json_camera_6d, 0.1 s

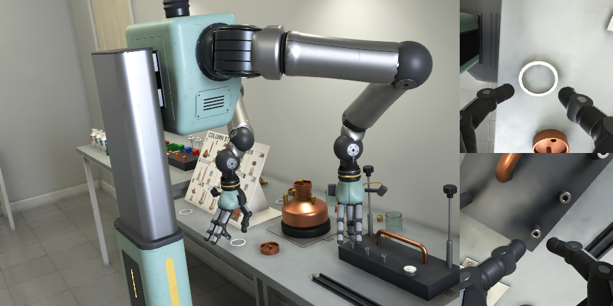R 336 213 1322, 9 97 21, -29 23 -93, 20, tips 0 -20 145, 23 102 129, 0 18 146, -23 102 129. L 20 248 1520, 11 96 26, 78 -24 58, 45, tips 0 32 145, 23 -98 134, 0 -31 146, -23 -103 129. Base. Camera 674, -11 -96 -26
{"right": {"position": [0.336, 0.213, 1.322], "rotation": [0.953, -0.026, -0.302, -0.288, 0.226, -0.930], "gripper": 0.020, "thumb": [0.000, -0.020, 0.145], "index": [0.023, 0.102, 0.129], "middle": [0.000, 0.018, 0.146], "ring": [-0.023, 0.102, 0.129]}, "left": {"position": [0.020, 0.248, 1.520], "rotation": [-0.616, -0.137, 0.776, 0.780, -0.243, 0.577], "gripper": 0.045, "thumb": [0.000, 0.032, 0.145], "index": [0.023, -0.098, 0.134], "middle": [0.000, -0.031, 0.146], "ring": [-0.023, -0.103, 0.129]}, "base": [0.000, 0.000, 0.000]}

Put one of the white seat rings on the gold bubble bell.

{"right": {"position": [0.337, 0.218, 1.323], "rotation": [0.953, -0.026, -0.302, -0.288, 0.226, -0.930], "gripper": 0.020, "thumb": [0.000, -0.020, 0.145], "index": [0.023, 0.102, 0.130], "middle": [0.000, 0.018, 0.146], "ring": [-0.023, 0.103, 0.129]}, "left": {"position": [0.020, 0.248, 1.520], "rotation": [-0.616, -0.136, 0.776, 0.780, -0.243, 0.577], "gripper": 0.045, "thumb": [0.000, 0.032, 0.145], "index": [0.023, -0.102, 0.129], "middle": [0.000, -0.030, 0.146], "ring": [-0.023, -0.103, 0.129]}, "base": [0.000, 0.000, 0.000]}
